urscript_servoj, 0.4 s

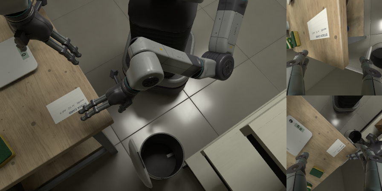R joints 159 39 -121 74 -55 104 119, 611 -241 1118, 0 0 -100, 0 100 0, 126, tips 0 -75 146, 12 74 147, -12 74 147. L joints 73 3 -45 101 44 -91 9, 689 -103 918, 36 -53 -76, -43 64 -64, 126, tips 0 75 146, 12 -74 147, -12 -74 147. Torso joints 106. Camera 879 70 1654, -35 -7 -94, -20 98 0
servoj([2.7733, 0.6729, -2.1095, 1.2951, -0.9662, 1.8091, 2.0820]) # right
rq_move(0) # right
set_thumb([0.000, -0.075, 0.146]) # right
set_index([0.012, 0.074, 0.147]) # right
set_middle([-0.012, 0.074, 0.147]) # right
servoj([1.2799, 0.0571, -0.7775, 1.7651, 0.7675, -1.5954, 0.1517]) # left
rq_move(0) # left
set_thumb([0.000, 0.075, 0.146]) # left
set_index([0.012, -0.074, 0.147]) # left
set_middle([-0.012, -0.074, 0.147]) # left
set_torso([0.106])

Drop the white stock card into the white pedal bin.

servoj([2.7727, 0.6710, -2.1092, 1.2938, -0.9657, 1.8089, 2.0825]) # right
servoj([1.2922, -0.0550, -0.8848, 1.7316, 0.7191, -1.6194, 0.2352]) # left
set_thumb([0.000, 0.076, 0.146]) # left
